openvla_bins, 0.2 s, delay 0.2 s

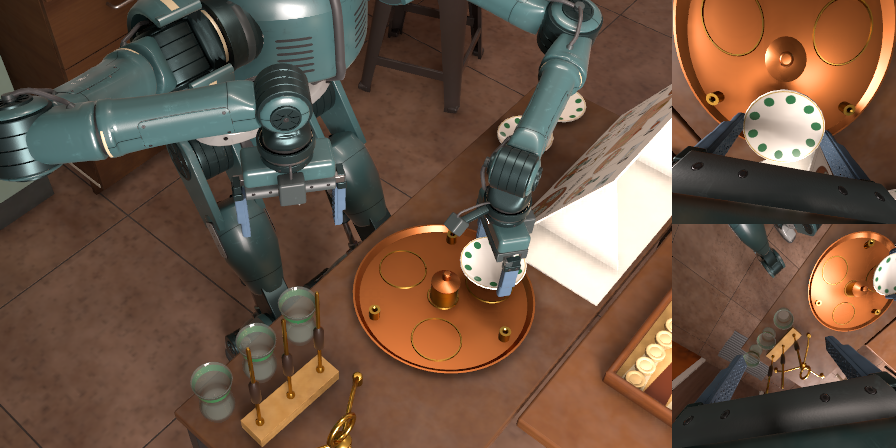R -58 -6 1096, 1 65 76, 99 -13 10, 110. L 251 58 1330, 1 63 77, -18 -76 62, 102. Base. Camera 1119, -1 -64 -77

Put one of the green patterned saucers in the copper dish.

128 128 128 128 128 128 255 129 130 129 128 128 128 234 128 128 128
